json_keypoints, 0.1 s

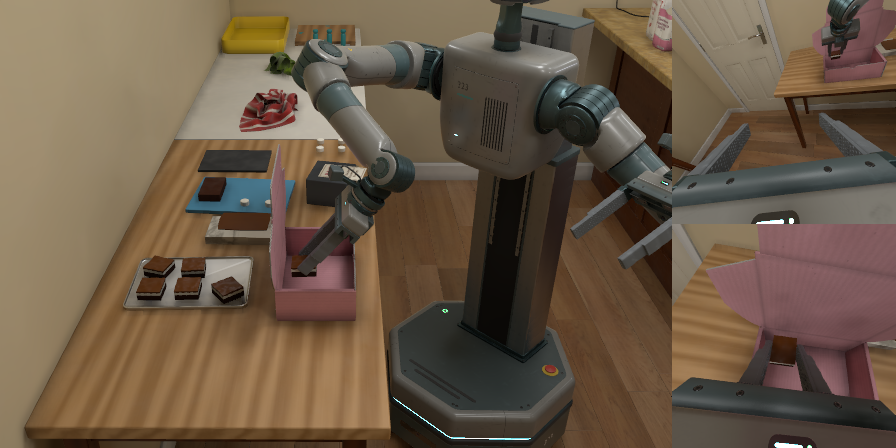R 705 13 930, 46 -44 -77, -69 -72 0, 44. L 410 475 1047, 80 -32 -50, -45 -88 -15, 128. Base. Camera 1470 912 1708, -59 -63 -51, -73 69 -1
{"right": {"points": [649.2, 66.0, 1022.4, 727.0, 36.0, 930.4, 682.8, -10.1, 930.3]}, "left": {"points": [313.7, 513.7, 1108.0, 376.3, 409.8, 1036.2, 443.2, 539.8, 1058.8]}, "base": [0.0, 0.0, 0.000]}

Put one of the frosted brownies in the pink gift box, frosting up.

{"right": {"points": [658.3, 58.8, 994.3, 735.8, 28.5, 902.3, 692.4, -17.0, 902.2]}, "left": {"points": [313.6, 513.5, 1108.0, 376.2, 409.6, 1036.2, 443.2, 539.7, 1059.0]}}
